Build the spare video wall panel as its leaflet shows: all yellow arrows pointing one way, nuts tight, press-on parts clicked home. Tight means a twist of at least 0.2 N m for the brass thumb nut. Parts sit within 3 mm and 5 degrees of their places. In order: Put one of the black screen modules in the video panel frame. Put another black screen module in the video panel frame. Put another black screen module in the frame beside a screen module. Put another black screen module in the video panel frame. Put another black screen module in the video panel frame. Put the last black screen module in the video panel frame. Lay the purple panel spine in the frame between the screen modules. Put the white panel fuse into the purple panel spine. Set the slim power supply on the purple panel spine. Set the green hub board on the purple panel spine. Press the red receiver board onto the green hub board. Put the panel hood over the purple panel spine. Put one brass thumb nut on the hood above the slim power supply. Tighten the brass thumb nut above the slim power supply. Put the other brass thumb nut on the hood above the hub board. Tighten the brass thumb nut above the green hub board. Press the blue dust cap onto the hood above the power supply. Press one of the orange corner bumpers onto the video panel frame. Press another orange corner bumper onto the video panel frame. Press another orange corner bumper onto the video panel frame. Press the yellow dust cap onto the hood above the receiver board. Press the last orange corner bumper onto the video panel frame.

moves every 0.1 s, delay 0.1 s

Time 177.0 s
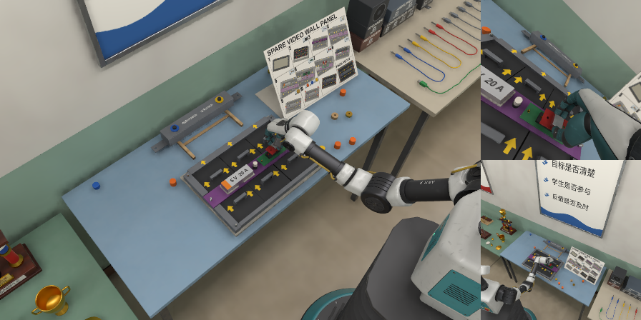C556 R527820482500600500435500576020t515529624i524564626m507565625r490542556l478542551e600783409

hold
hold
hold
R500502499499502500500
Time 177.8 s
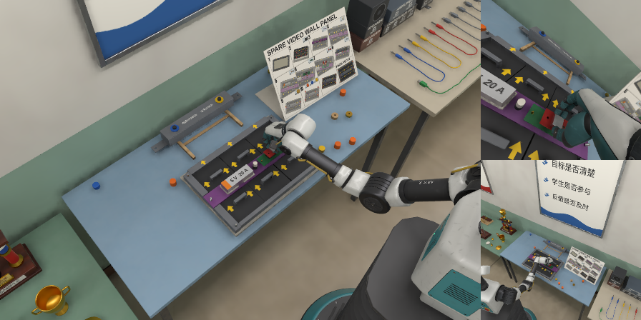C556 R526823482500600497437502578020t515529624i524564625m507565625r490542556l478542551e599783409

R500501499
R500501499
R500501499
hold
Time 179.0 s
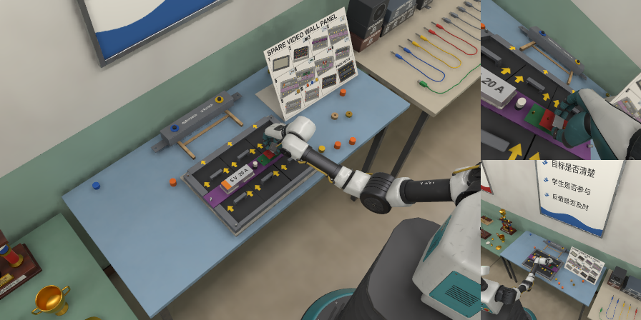C556 R526825482499600499437500578020t515528625i524562625m507563624r490543556l478542551e599783410

R502513498
R502508498
R502502498
R501497498
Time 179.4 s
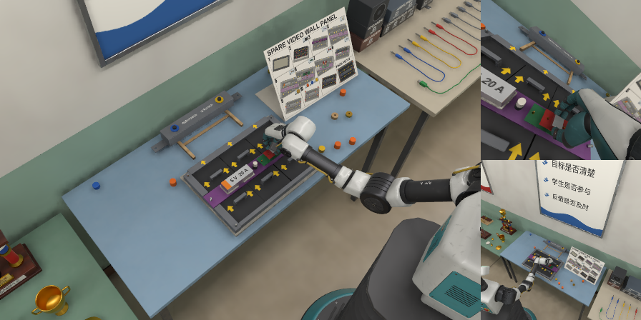C556 R526825482499600498437501578020t515528624i524563625m507564624r490543556l478542551e600783409

R501493498
R501492498
Rt501510498m499495498
hold
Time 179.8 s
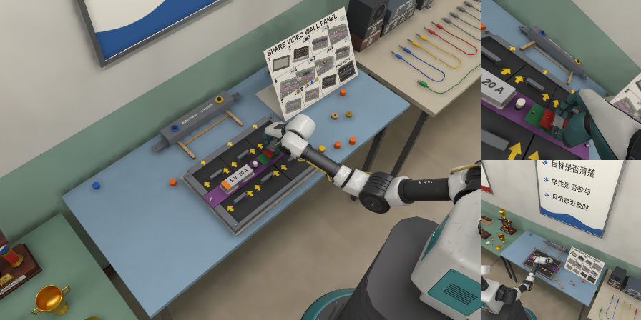C556 R526823482500600497437502578020t514529624i524563626m507565625r490543556l478542551e599783409

hold
hold
R500500498
R500501498
R501502498
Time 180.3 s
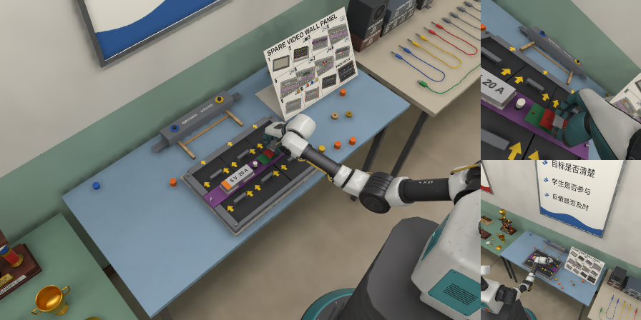C556 R526824482500600497437502578020t514529625i524563626m506564625r490543556l478542551e599783409

R501502499
R501501499
hold
hold
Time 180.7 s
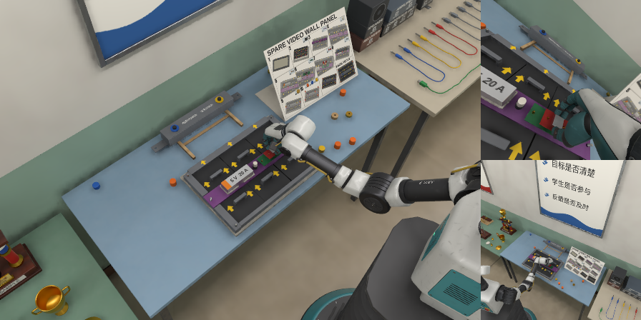C556 R526825482500600498437502578020t514529625i524563626m506564624r490543556l478542551e600783409

Rt501505499i500497499m500498499
Rt500501500i500500501m500499500
Rt500498500i500502500m500502500
Rt500496500i500505500m500505500
Rt500490499i500513499m500511500r500499502l500499501
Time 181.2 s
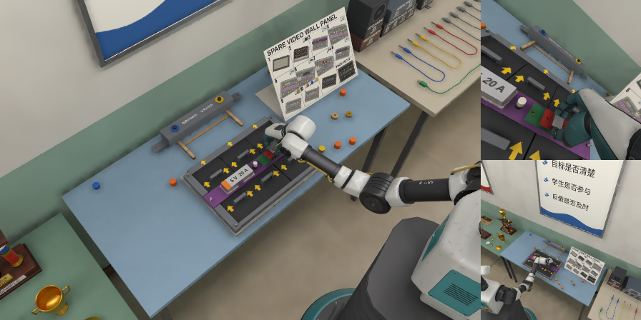C556 R526825482500600497437502578023t514527625i524564626m506565624r490543556l478542551e600783409

Rt500479500i501525499m500523501r500500504l500500503
Rt501479499i500523499m500527500r500499503l500499504
Rt501486500i500513500m500514500r500498506l501497504
Rr500498505l501498505
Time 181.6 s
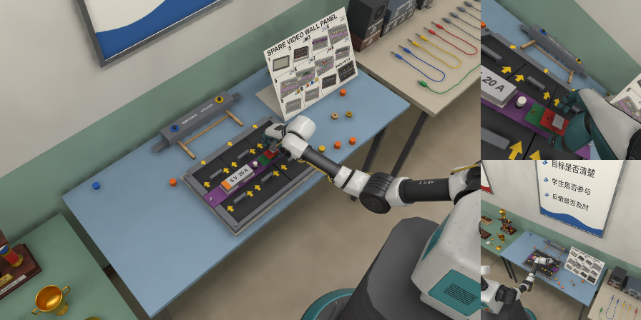C556 R526825482500600497437502578069t515506624i524590625m506591625r490542560l478541554e600783409

Rt500499500r500499505
R500494498m500499500r500500502
R500486499r500500502l501500501
R500481499
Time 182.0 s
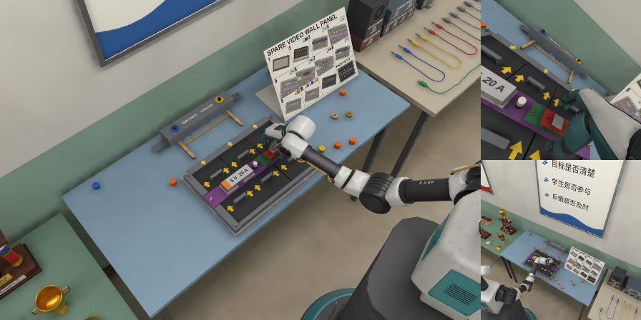C556 R526824482500600497437502578072t515503624i524591625m506591625r490540565l478539559e599783409

R500480499
R500484498
hold
R500496499
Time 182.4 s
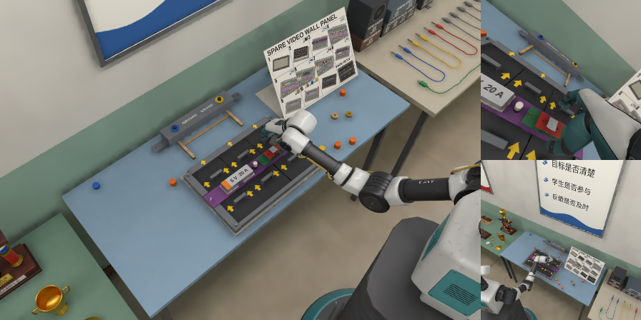C556 R526817481500600497437502578072t515504624i524591625m506591625r490540566l479539559e599782410

hold
R501498499
hold
hold
B504499502
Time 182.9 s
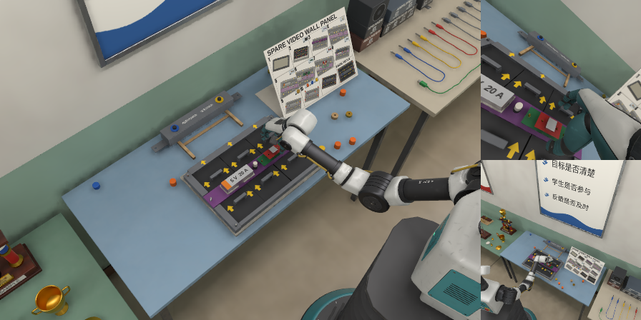C556 R526817482500600497437502578072t515504624i524591625m506591625r490540566l479539559e599782410

B510498506
B517497510
B523496514
B529496517
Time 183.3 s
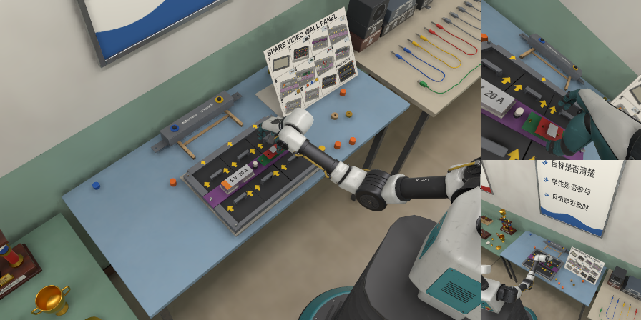C556 R520817483500600498436502577072t515504624i524591625m506591625r490540566l479539559e592782414

B534495520
B539494523
B543493526
B544493526
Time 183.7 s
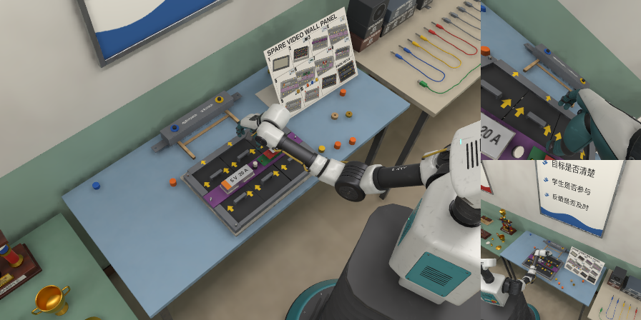C556 R499817487500600497431502572072t515504624i524591625m506591625r490540566l479539559e574782423

B545493527
B545493527
B545493527
B542494525
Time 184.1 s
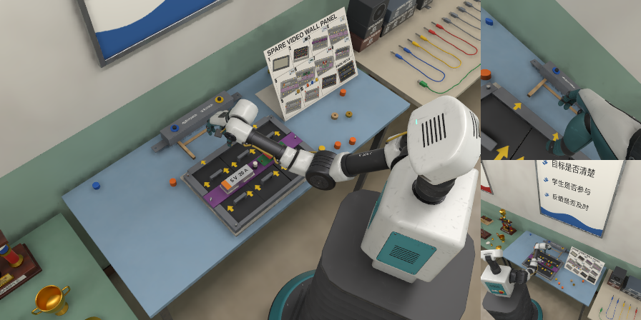C556 R472817490501600497425502566072t515504624i524591625m506591625r490540566l479539559e553782432

B538495523
B534495520
B529495517
B523496514
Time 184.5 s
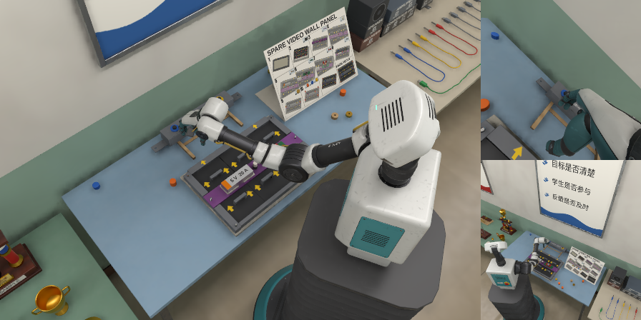C556 R450817490501600498421502561072t515504624i524591625m506591625r490540566l479539559e536782438

B517497510
B510498506
hold
hold
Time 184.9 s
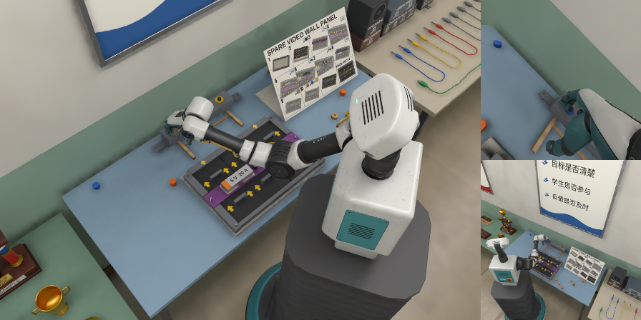C556 R441818490501600497419502559072t515504624i524591625m506591625r490540566l479539559e530782439

R505497508500502500500
R508498520501504500500
R511498533501505500500
R515498541501506500500
